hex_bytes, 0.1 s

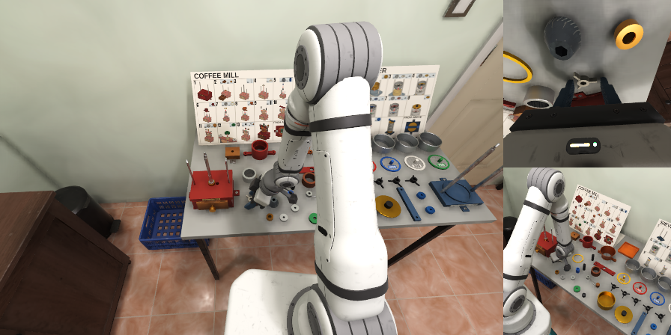R -3 714 431, -46 88 14, -29 0 -96, 48. Base. Camera 731, 0 78 63, 100 0 0

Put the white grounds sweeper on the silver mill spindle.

800800800800800800C56800800800
